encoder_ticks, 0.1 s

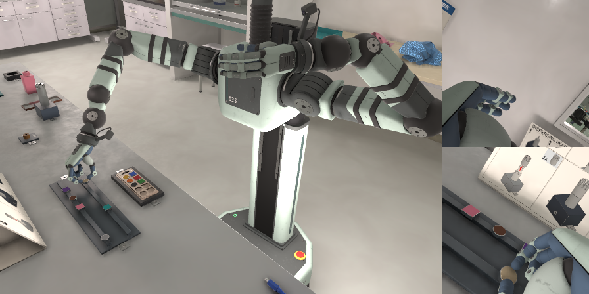R joints 116 48 37 98 18 7 -30, 581 -240 26, 3 35 -94, 100 -8 0, 8, tips 15 24 91, 15 52 92, 6 37 57, -8 34 51. L joints 152 88 82 131 45 -3 32, 421 213 479, 37 -93 -4, -93 -37 -2, 81, tips 13 10 103, 18 -89 104, 3 -89 105, -11 -90 102. Torso joints 618. Base. Camera 926 651 670, -63 -58 -52, -68 73 0
3365,2591,2470,3160,2252,2124,1705,8,15,24,91,15,52,92,6,37,57,-8,34,51,3776,3044,2986,3536,2556,2016,2409,81,13,10,103,18,-89,104,3,-89,105,-11,-90,102,618,0,0,2048

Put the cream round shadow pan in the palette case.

3393,2580,2478,3241,2284,2184,1752,0,15,26,89,15,47,90,6,37,55,-8,34,49,3776,3044,2986,3536,2557,2016,2409,81,13,10,103,18,-89,104,3,-89,105,-11,-90,102,618,0,0,2048
